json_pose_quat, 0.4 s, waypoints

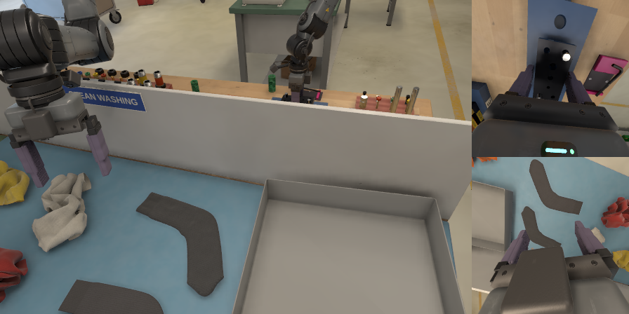R 598 -222 385, 24 0 -97, 0 -100 0, 94. L 9 353 60, 0 0 -100, -87 49 0, 64. Base. Camera 1017 15 727, -75 6 -66, 16 98 -9
{"right": {"position": [0.598, -0.222, 0.385], "rotation": [0.000, -0.992, -0.001, -0.122], "gripper": 0.094}, "left": {"position": [0.009, 0.353, 0.060], "rotation": [0.003, -0.507, 0.862, 0.001], "gripper": 0.064}, "base": [0.000, 0.000, 0.000]}

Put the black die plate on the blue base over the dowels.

{"right": {"position": [0.598, -0.221, 0.385]}, "left": {"position": [0.030, 0.391, 0.062], "rotation": [-0.001, -0.507, 0.862, 0.000]}}
